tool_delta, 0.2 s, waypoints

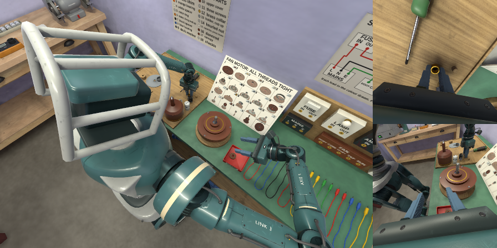R 216 716 322, -74 50 45, 52 0 86, 55. L -7 899 776, 0 100 0, 87 0 -50, 20. Base. Camera 928, -3 85 52, 100 3 0

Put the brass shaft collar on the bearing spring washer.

L500500496500500500494 B500500500
